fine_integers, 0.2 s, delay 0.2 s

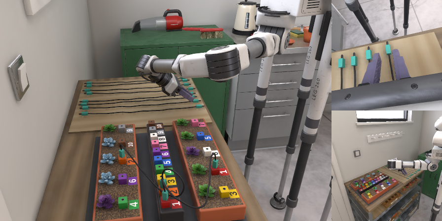R 520 -108 61, -74 19 -64, 25 97 0, 24. Base. Camera 1016 884 609, -32 -81 -48, -93 37 -1
51992,-10767,6141,-2828,-22517,-1389,2369,0,0,0

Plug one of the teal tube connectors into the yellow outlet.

51067,-10491,5103,-2940,-22614,-1403,2369,16,4,0
